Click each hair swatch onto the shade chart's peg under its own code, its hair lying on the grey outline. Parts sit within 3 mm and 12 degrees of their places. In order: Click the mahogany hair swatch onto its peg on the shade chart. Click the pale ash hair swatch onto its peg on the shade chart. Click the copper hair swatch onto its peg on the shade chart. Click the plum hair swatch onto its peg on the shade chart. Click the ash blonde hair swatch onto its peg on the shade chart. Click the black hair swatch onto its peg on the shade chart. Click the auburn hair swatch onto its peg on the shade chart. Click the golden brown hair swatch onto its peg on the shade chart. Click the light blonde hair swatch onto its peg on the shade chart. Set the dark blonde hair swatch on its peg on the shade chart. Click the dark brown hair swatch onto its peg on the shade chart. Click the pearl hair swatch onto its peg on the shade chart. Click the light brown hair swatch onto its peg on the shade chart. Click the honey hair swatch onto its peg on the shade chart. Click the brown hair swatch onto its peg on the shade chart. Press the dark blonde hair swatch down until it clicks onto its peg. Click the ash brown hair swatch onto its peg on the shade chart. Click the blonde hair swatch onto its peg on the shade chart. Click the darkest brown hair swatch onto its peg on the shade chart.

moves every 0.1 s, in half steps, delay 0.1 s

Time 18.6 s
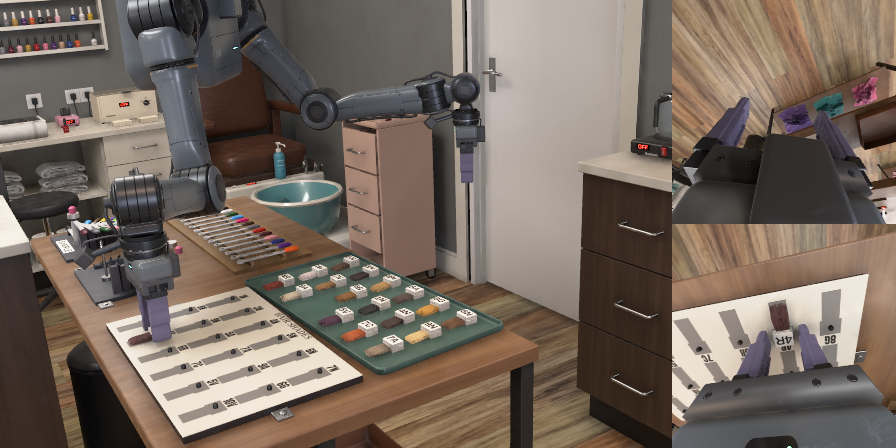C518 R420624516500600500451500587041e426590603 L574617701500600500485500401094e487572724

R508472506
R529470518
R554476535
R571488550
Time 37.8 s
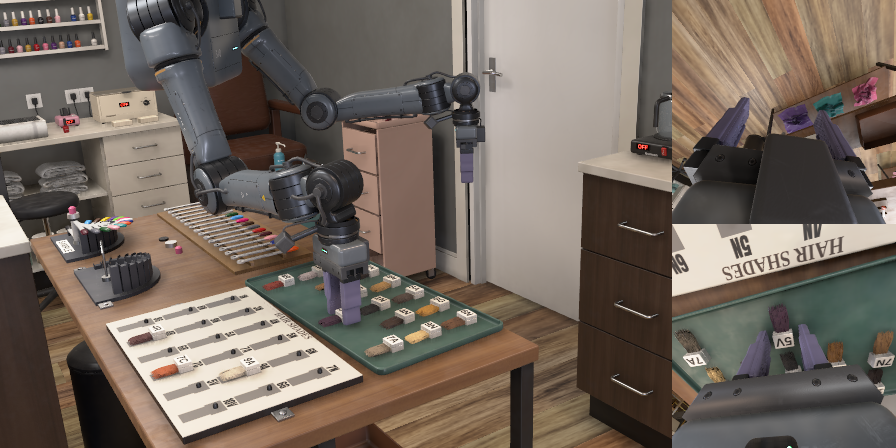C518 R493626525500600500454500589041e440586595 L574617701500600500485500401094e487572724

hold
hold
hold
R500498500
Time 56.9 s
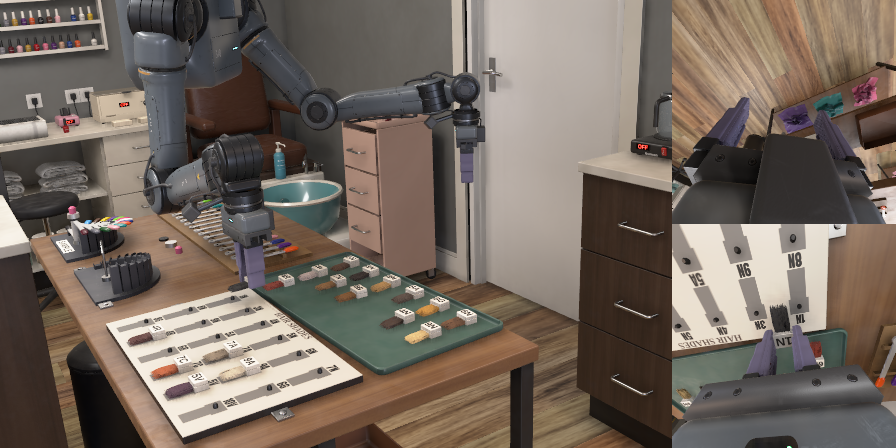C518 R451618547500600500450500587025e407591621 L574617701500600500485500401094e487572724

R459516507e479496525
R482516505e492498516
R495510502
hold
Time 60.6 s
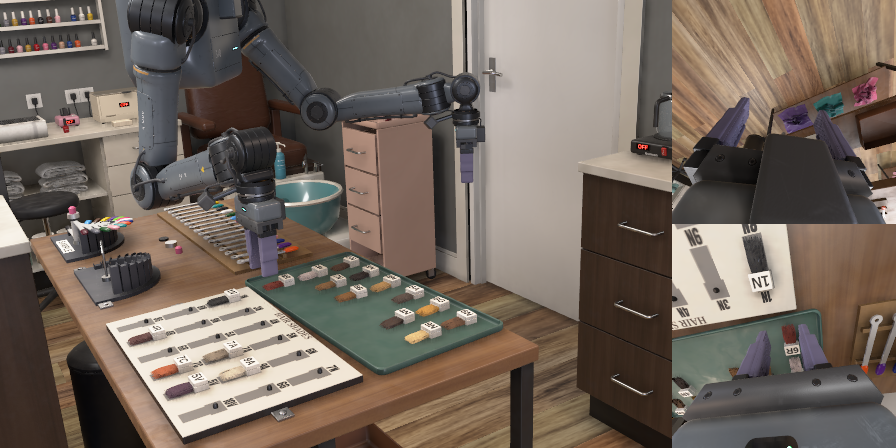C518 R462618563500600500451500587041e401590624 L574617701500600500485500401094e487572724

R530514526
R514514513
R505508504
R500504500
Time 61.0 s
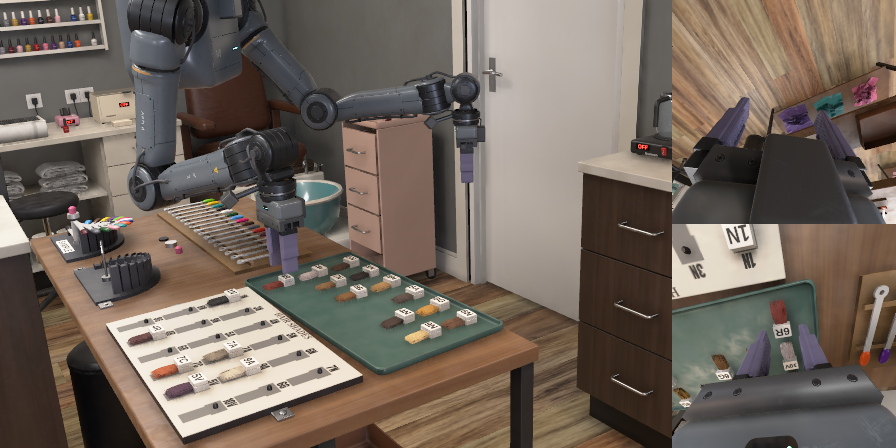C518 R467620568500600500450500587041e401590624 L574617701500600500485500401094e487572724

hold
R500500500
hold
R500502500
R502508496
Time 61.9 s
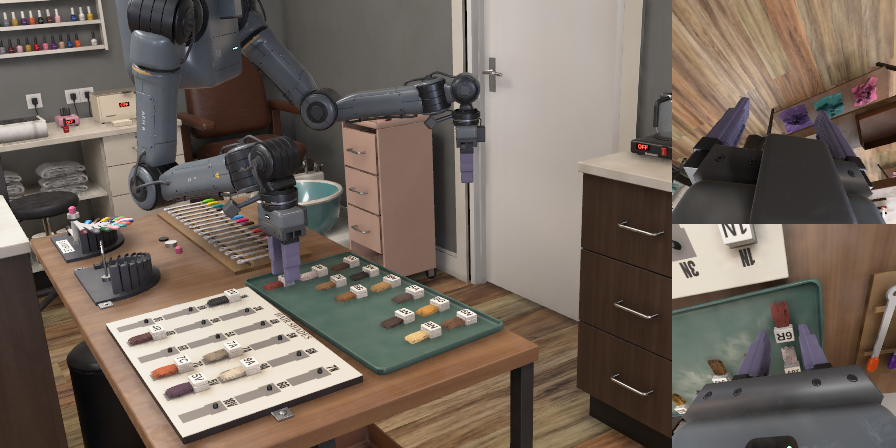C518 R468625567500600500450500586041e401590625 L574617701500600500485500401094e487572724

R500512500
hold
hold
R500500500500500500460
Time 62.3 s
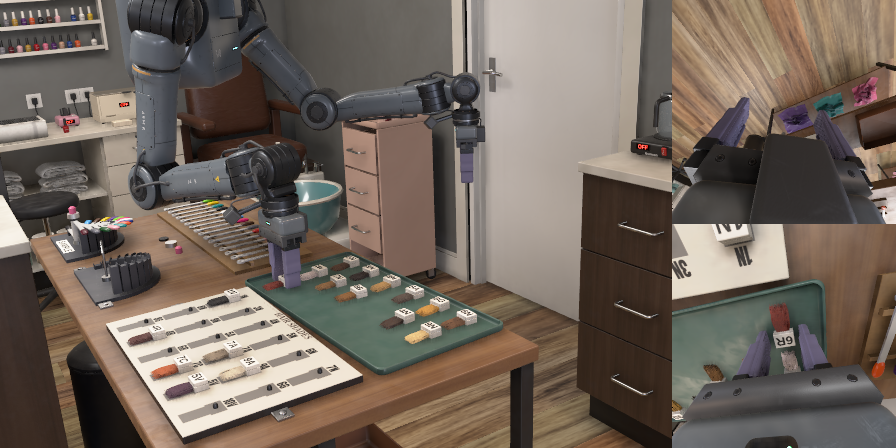C518 R468627567500600500450500586041e401590625 L574617701500600500485500401094e487572724

hold
hold
hold
hold
hold
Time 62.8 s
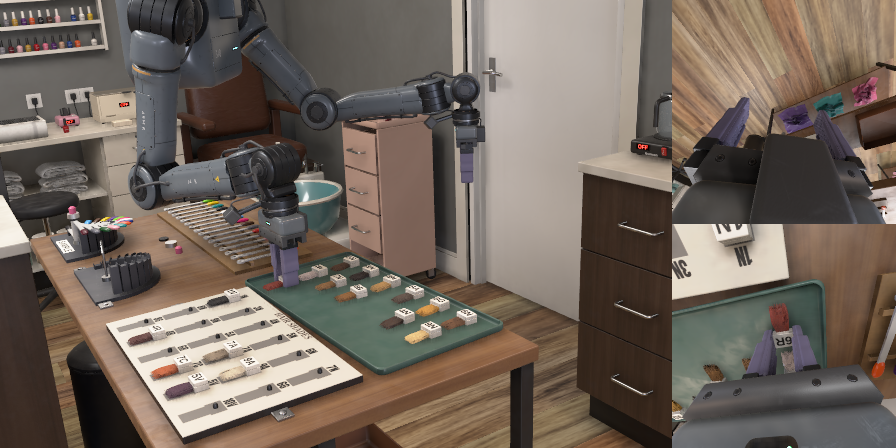C518 R468627567500600500450500586025e401590625 L574617701500600500485500401094e487572724

R500496500
R498484499
R496470494
R485462475
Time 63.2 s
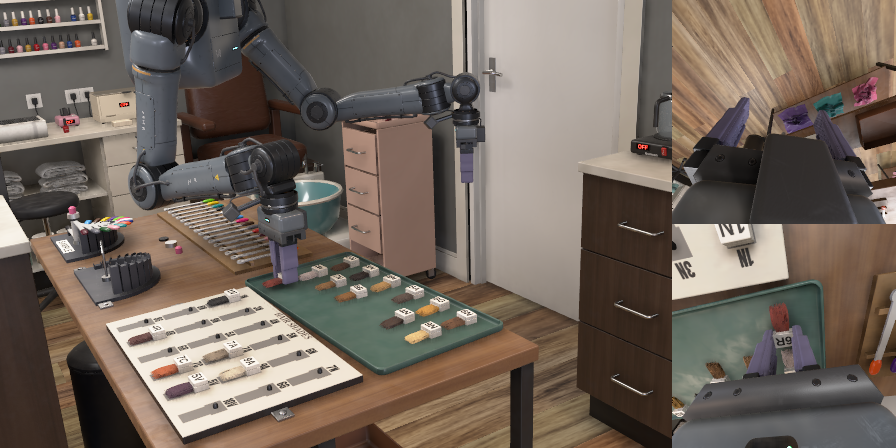C518 R467623567500600500450500586025e401590624 L574617701500600500485500401094e487572724

R472462453e515504483
R460474432500502500500e519504478
R451490418e523504476
R448498415e525504472
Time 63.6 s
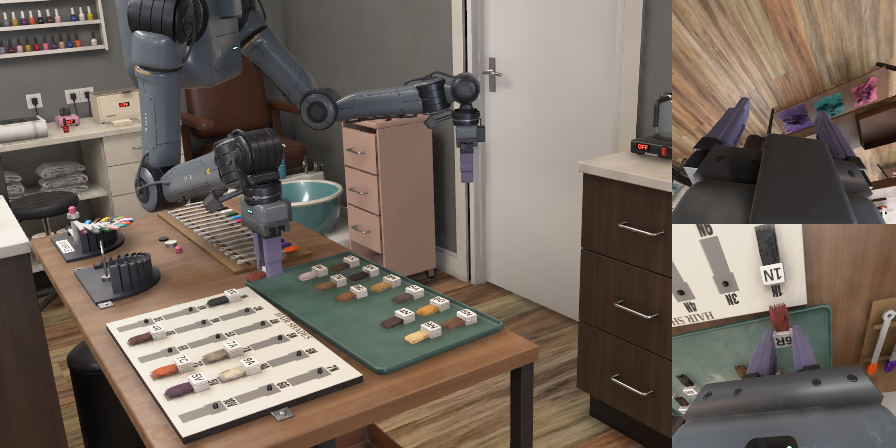C518 R459617553500600500451500587025e406591620 L574617701500600500485500401094e487572724

R448500415e524504465
R447500412e522502460
R447500412e520500454
R447500412e518498449
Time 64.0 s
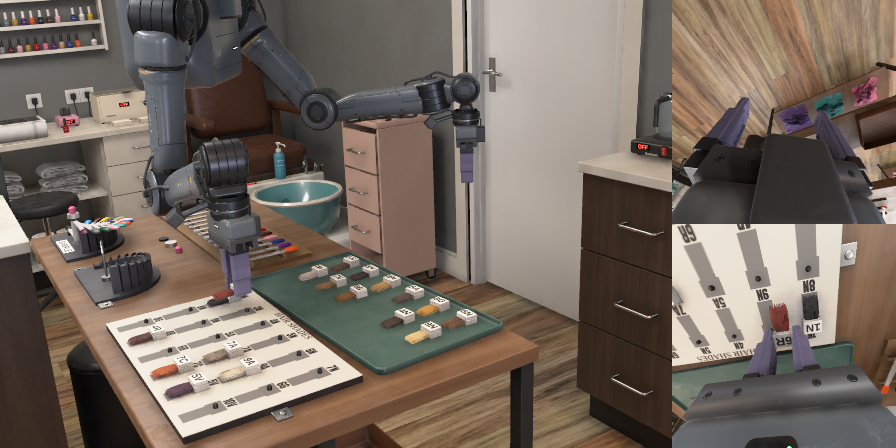C518 R447618534500600500450500587025e412591611 L574617701500600500485500401094e487572724

R446500414e516496443
R446500414500502500500e514492440
R448500415
R453500419
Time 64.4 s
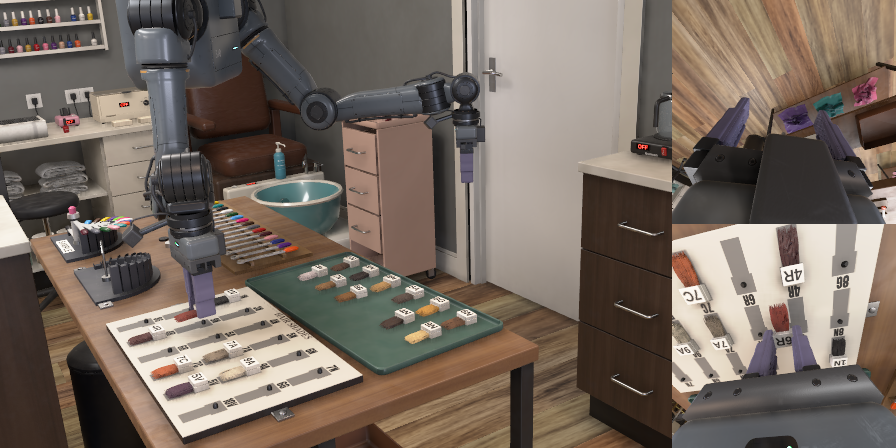C518 R435618514501600501451499587025e415590598 L574617701500600500485500401094e487572724

R457504428
R468512447
R480516468
R491514487
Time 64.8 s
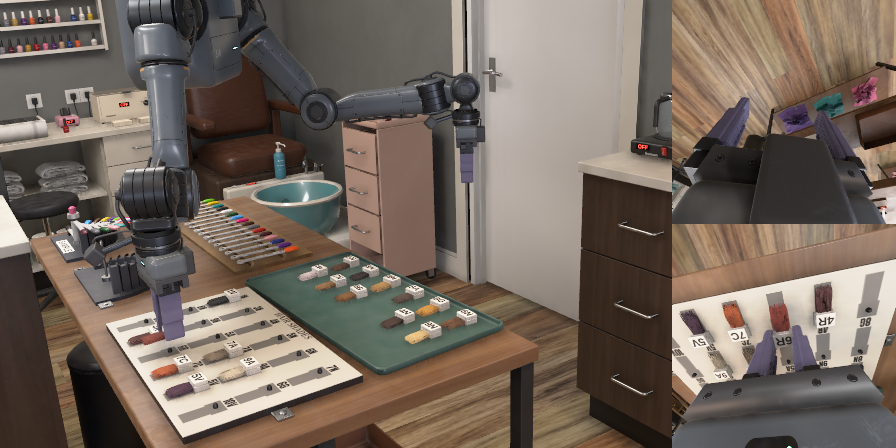C518 R428620502500600501451499587025e417587589 L574617701500600500485500401094e487572724

R497510496
hold
hold
R500500500
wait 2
R500506500
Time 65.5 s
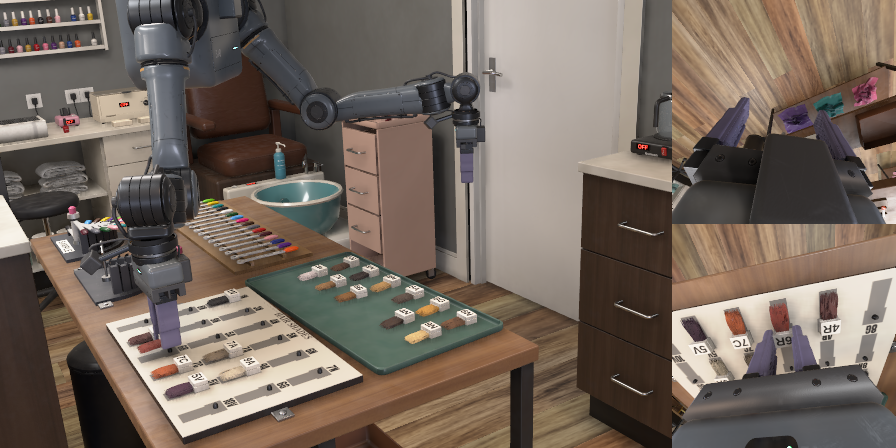C518 R428621502500600500451500587025e417587589 L574617701500600500485500401094e487572724

R502510501
R502514501
R500518500
R500524500
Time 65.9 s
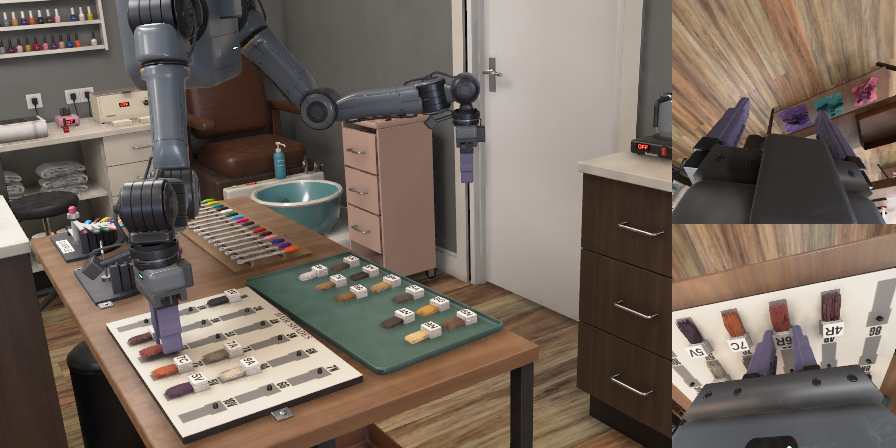C518 R428624502500600501451500587025e417587590 L574617701500600500485500401094e487572724

R500526500
R500530500
hold
R500514500498500499500
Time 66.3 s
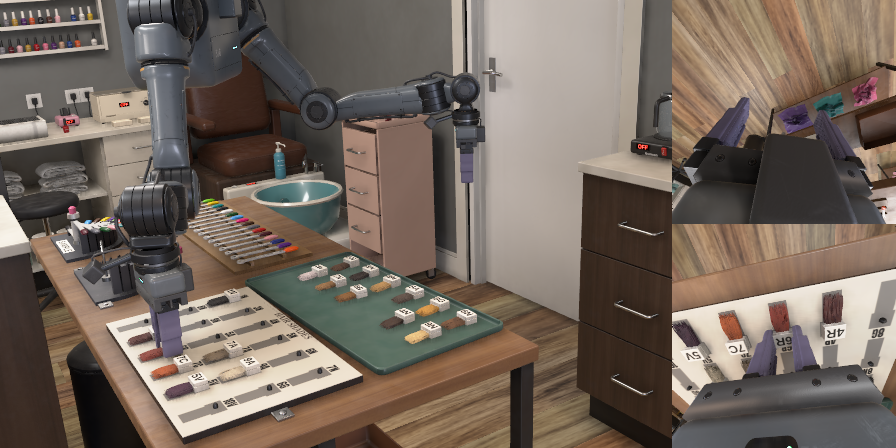C518 R428625502500600501451499587025e417587590 L574617701500600500485500401094e487572724

R500500500
R500496500
hold
hold
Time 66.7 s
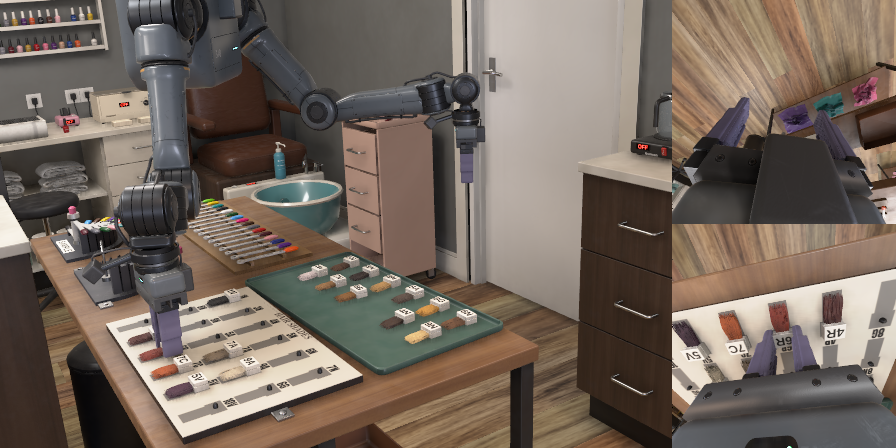C518 R428625502500600501451499587025e417588590 L574617701500600500485500401094e487572724

hold
R501496498498500499516
hold
hold
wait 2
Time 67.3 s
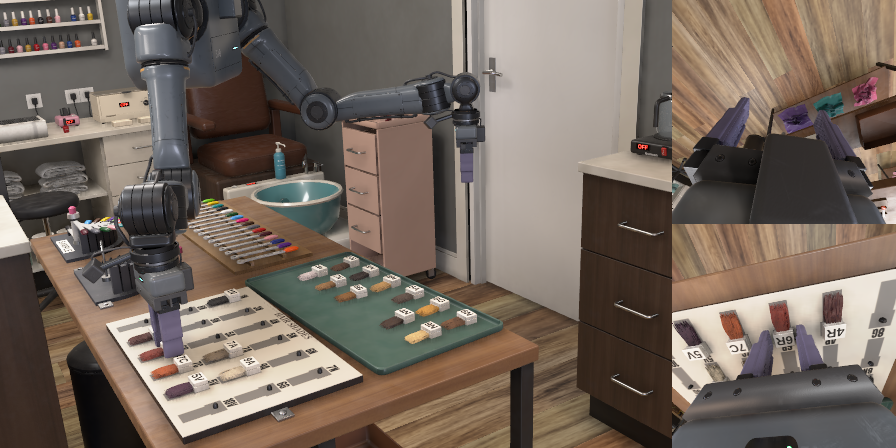C518 R428624502500600500451500587041e417587590 L574617701500600500485500401094e487572724

hold
R499498502
R502486501
R508474506
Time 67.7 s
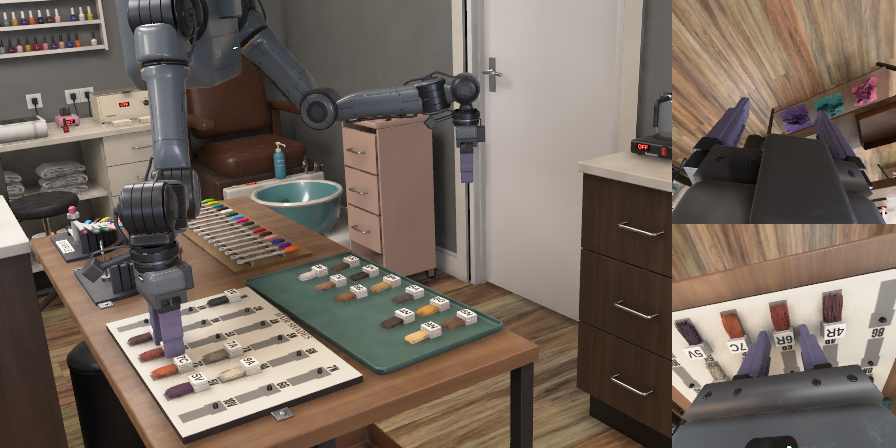C518 R428623502500600500451500587041e417587590 L574617701500600500485500401094e487572724

R531470519
R554476535500502500500
R570488548
R576496550
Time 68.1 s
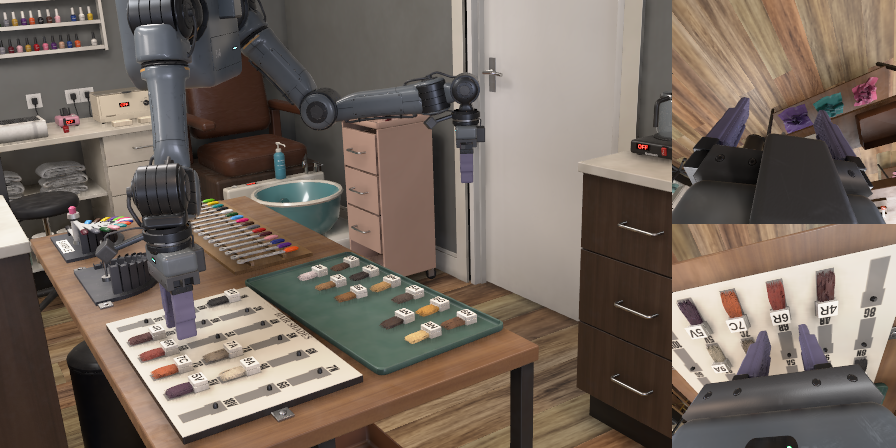C518 R436618507500600499452501588041e418588593 L574617701500600500485500401094e487572724

R577500551
R580500550e501504516
R582502551
R579500552502502501500
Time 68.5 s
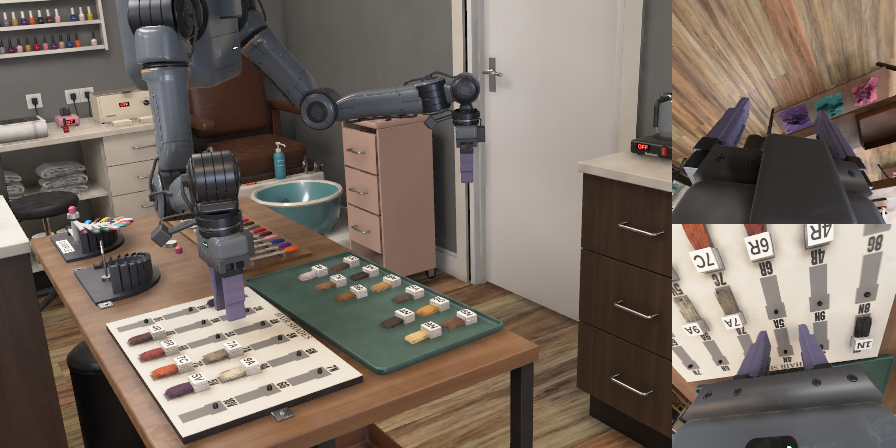C518 R454618519500600499452501588041e418590598 L574617701500600500485500401094e487572724

R579500552
R580500550
R579500552
R579500552
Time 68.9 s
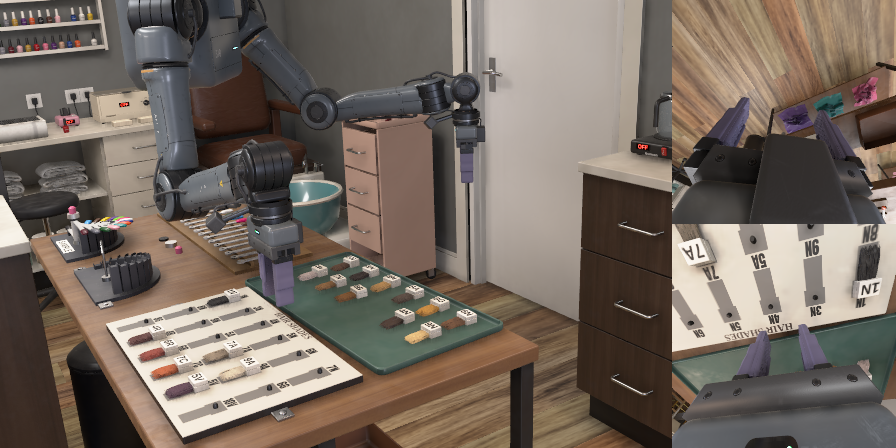C518 R472618530499600500453500588041e420590599 L574617701500600500485500401094e487572724

R577500551501502498500
R578500549
R577500548
R571502546
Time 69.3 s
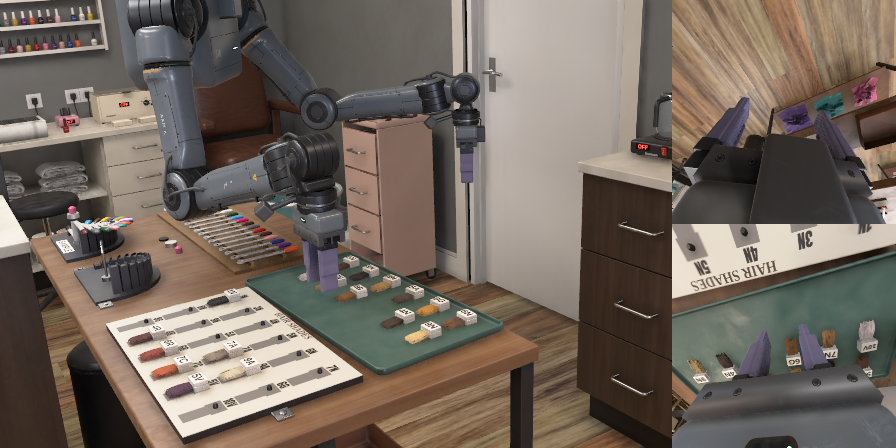C518 R490618542500600500454500589041e426589599 L574617701500600500485500401094e487572724

R554508535
R534514521
R515512510
R503508504
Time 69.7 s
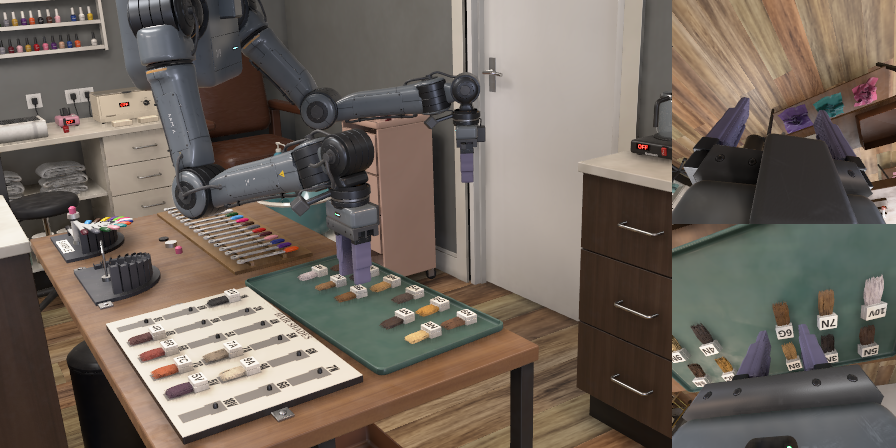C518 R500620548500600500454500589041e429589599 L574617701500600500485500401094e487572724

hold
R498502499
hold
hold
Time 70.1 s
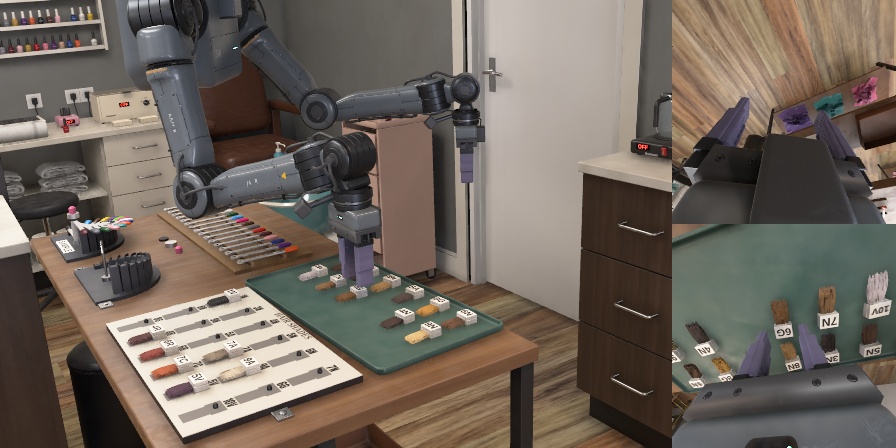C518 R500621548500600500454500589041e429589599 L574617701500600500485500401094e487572724

R500508500
R500516500
R500522500
R500524500
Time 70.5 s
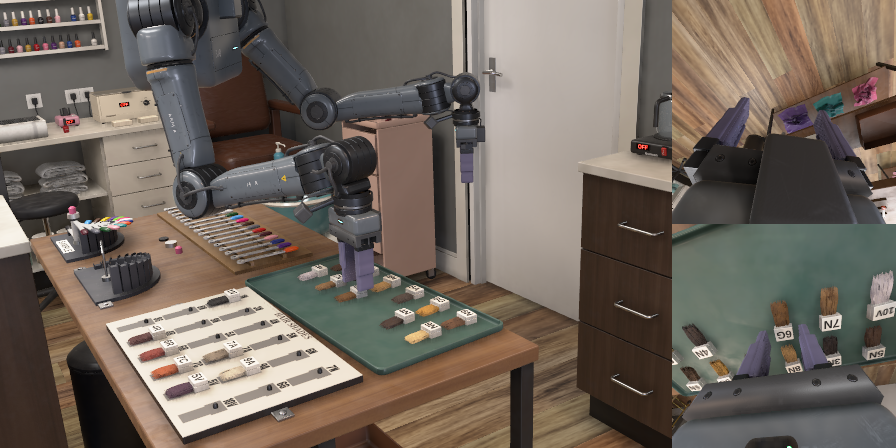C518 R500624548500600500454500589041e429589600 L574617701500600500485500401094e487572724

R500520500
R500512500
hold
hold
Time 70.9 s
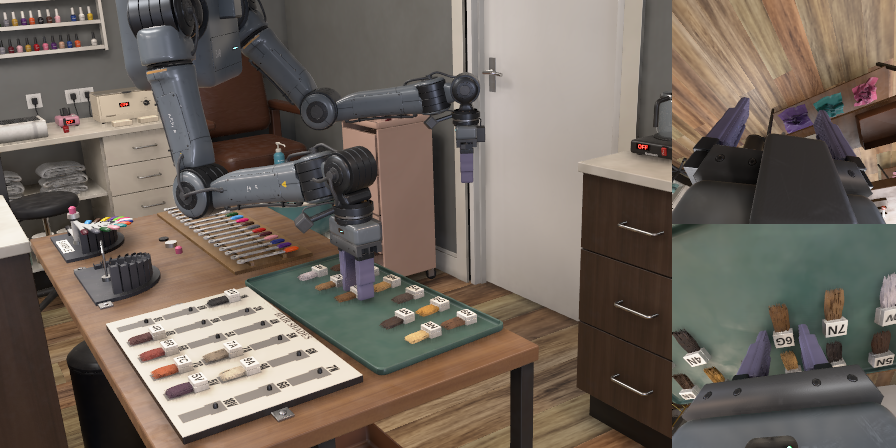C518 R500627548500600500454500589041e429589601 L574617701500600500485500401094e487572724

R500500500500500500460
hold
hold
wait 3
R500498500
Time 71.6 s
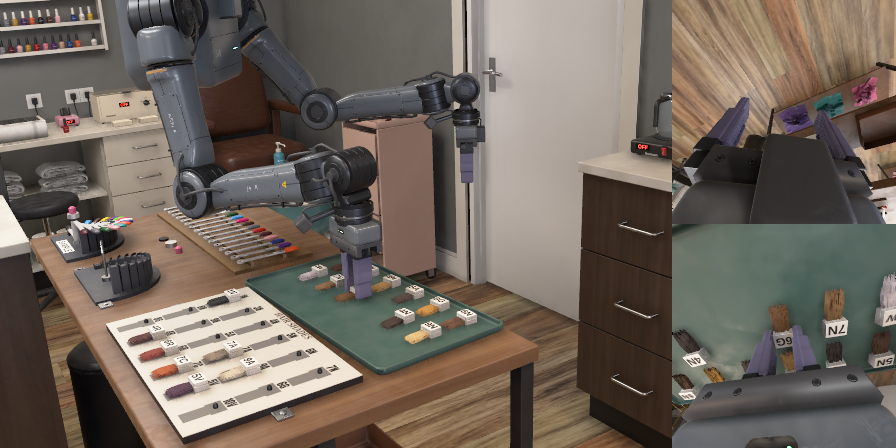C518 R500627548500600500454500589025e429589601 L574617701500600500485500401094e487572724

R501484498
R498470495
R489462472
R478462449
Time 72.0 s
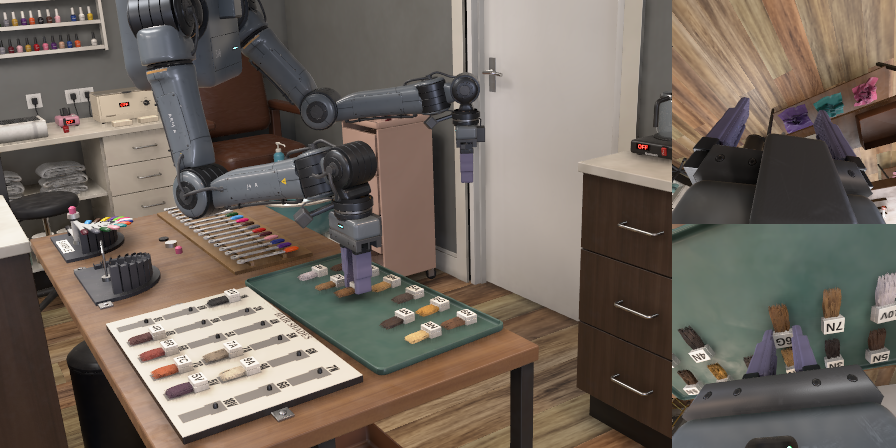C518 R500622547500600500454500589025e430589599 L574617701500600500485500401094e487572724

R471474428
R466490414
R463498411
R464498409497498501500
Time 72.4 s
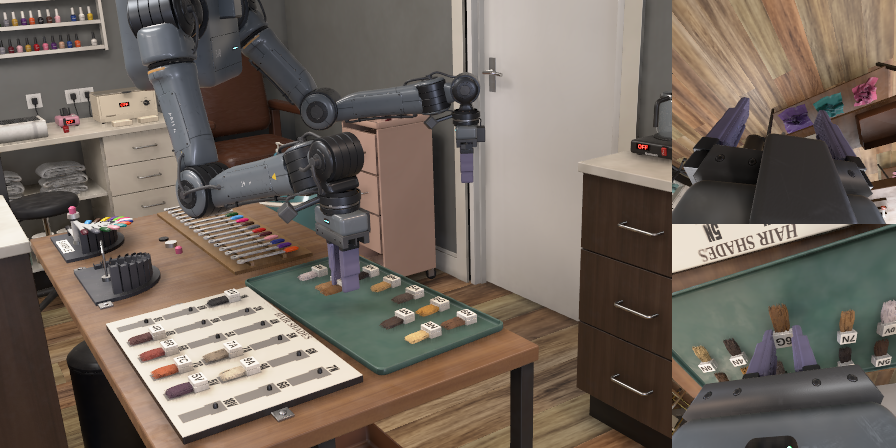C518 R493618531500600501454499589025e433586592 L574617701500600500485500401094e487572724

R464500409
R464500409
R463500411
R463498411
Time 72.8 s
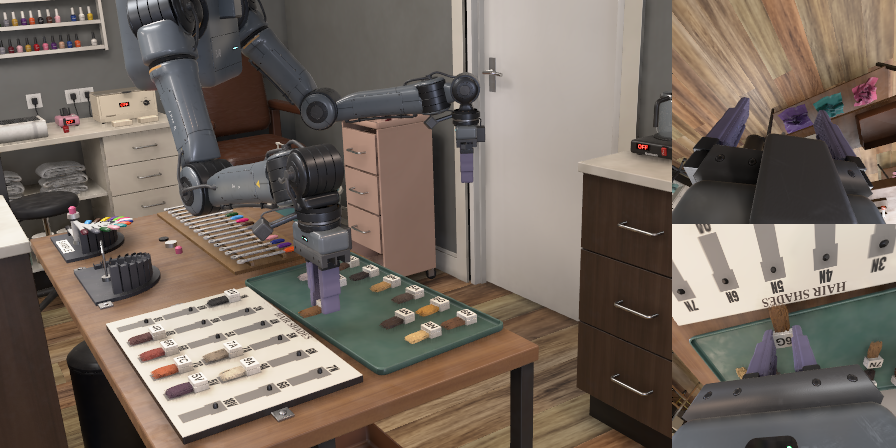C518 R485618510500600500453500588025e436582582 L574617701500600500485500401094e487572724

R463498411
R462500408498498499500
R464500409
R463500411
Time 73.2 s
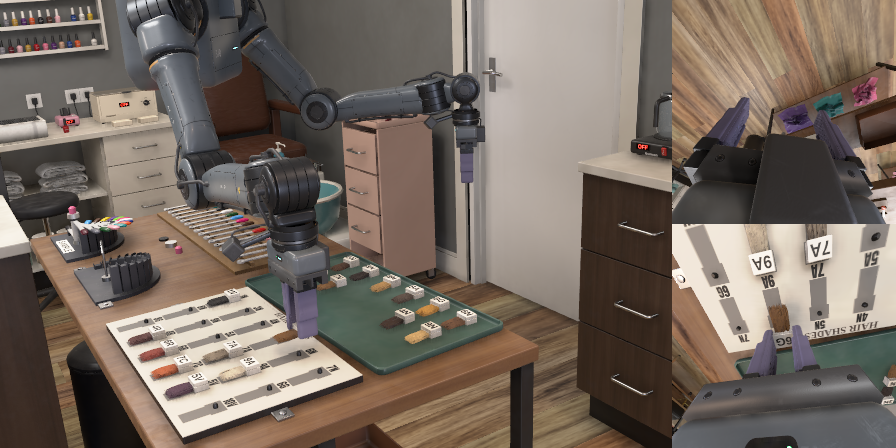C518 R476618490500600500452500588025e438574569 L574617701500600500485500401094e487572724

R464500414
R469502423
R477510442
R486516464
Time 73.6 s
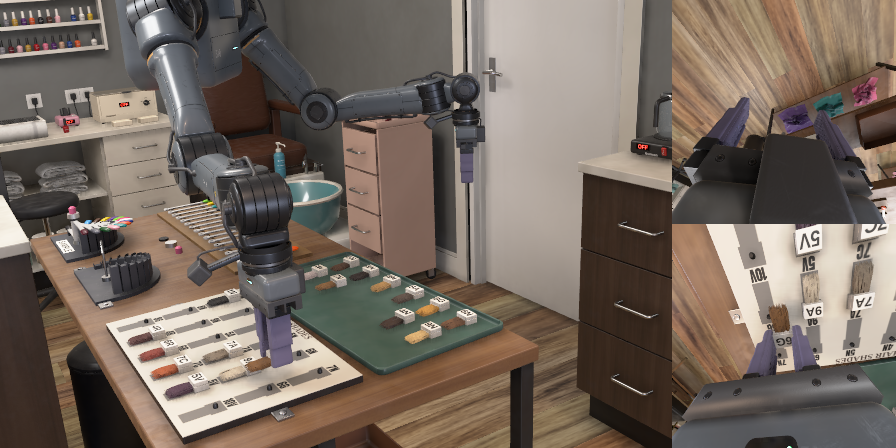C518 R469618472500600500452500588025e438564557 L574617701500600500485500401094e487572724

R494514486
R497510496
hold
hold
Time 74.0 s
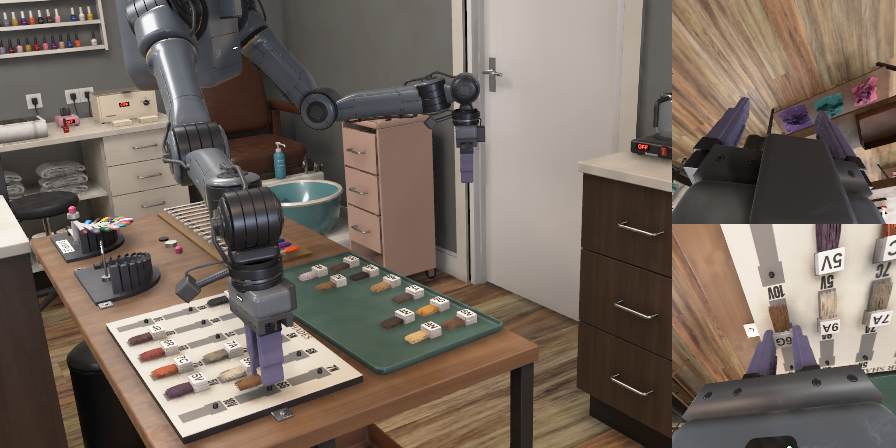C518 R467621469500600500452500588025e437562555 L574617701500600500485500401094e487572724

hold
R502506501
R503512499
R503514499
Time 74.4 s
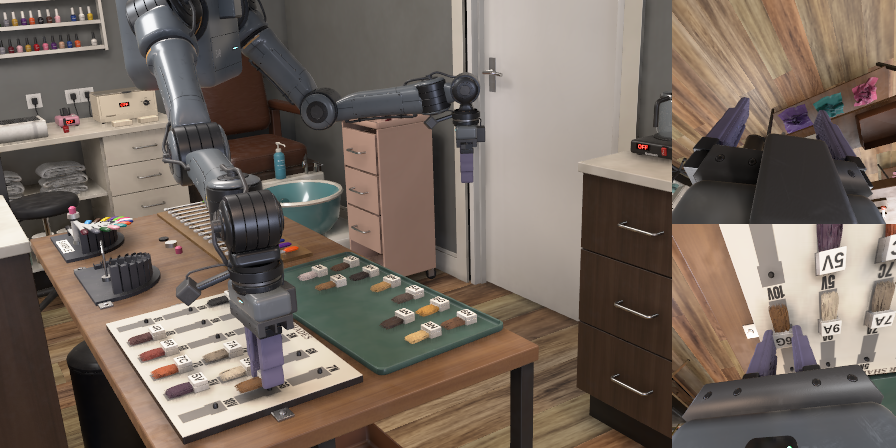C518 R468622469500600500452500588025e438561555 L574617701500600500485500401094e487572724

R500516500
R500522500500498500500
R500528500
R500528500
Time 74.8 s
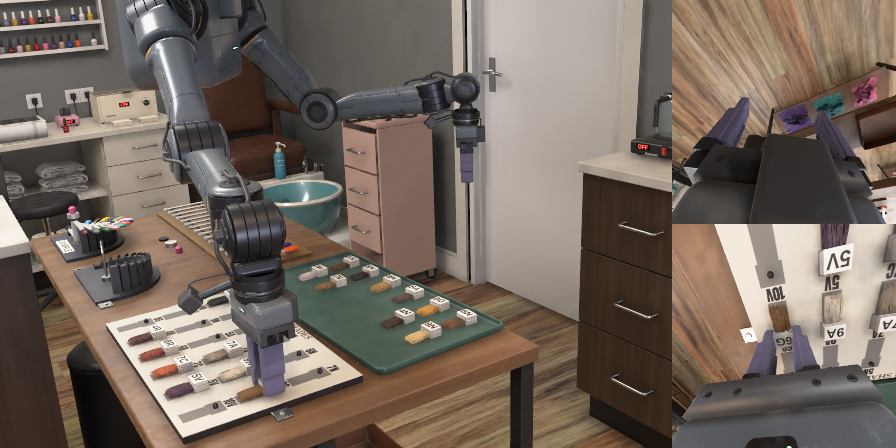C518 R467625469500600500452500588025e438561554 L574617701500600500485500401094e487572724

hold
R500514500
R500500500
R500496500
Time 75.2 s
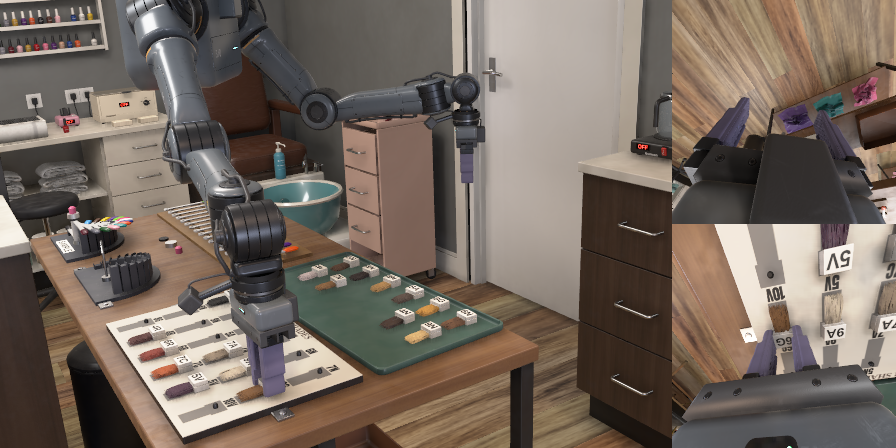C518 R467625469500600500452500588025e438561554 L574618701500600500485500401094e487572724

hold
hold
hold
R500496500500500500516
hold
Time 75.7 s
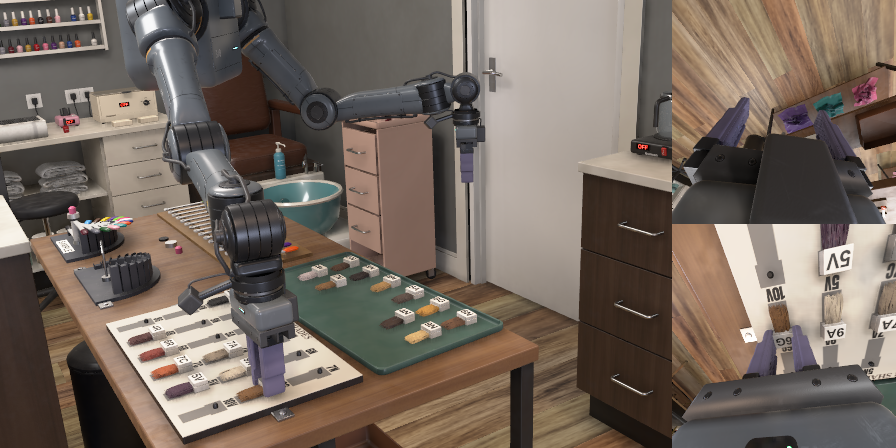C518 R467625469500600500452500588025e438561554 L574617701500600500485500401094e487572724

hold
hold
hold
hold
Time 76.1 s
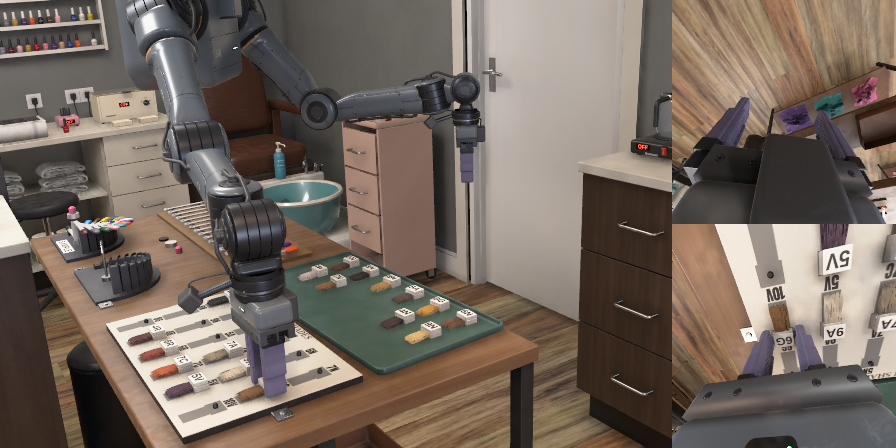C518 R467624469500600500452500588041e438561554 L574617701500600500485500401094e487572724

R502498501
R504486500
R509472504
R529470518
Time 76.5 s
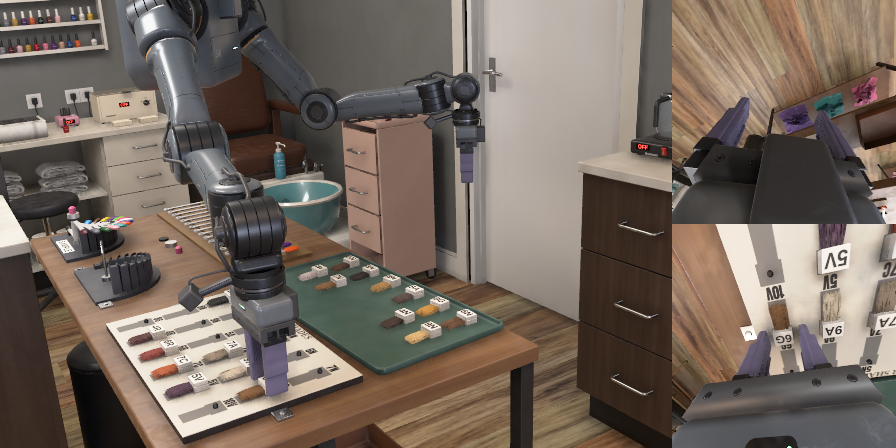C518 R468622469500600500452500588041e438561555 L574617701500600500485500401094e487572724

R554478535
R574488549501498498500
R585496555
R588500556
